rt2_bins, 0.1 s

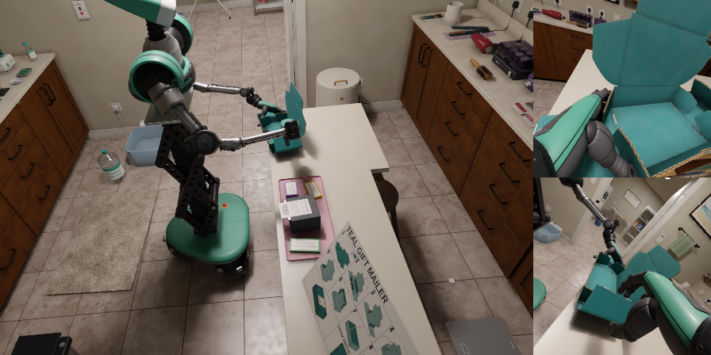R 481 -191 1011, 0 30 -95, -3 95 30, 53, tips 15 13 124, 24 81 125, 6 81 125, -10 41 66, -21 39 59. L 438 76 903, 13 -75 -65, -98 -18 2, 96, tips 13 31 111, 20 -129 108, 4 -125 113, -12 -122 111, -27 -116 93. Base. Camera 409 -1493 2007, -2 73 -68, 100 -5 -8

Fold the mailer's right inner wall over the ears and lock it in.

0 128 123 117 136 129 124 136 128 126 128 128 130 128 128 130 128 128 128 128 128 128 128 128 128 128 128 128 128 0 128 128 128 128 128 128 128 128 128 128 128 128 128 128 128 128 128 128
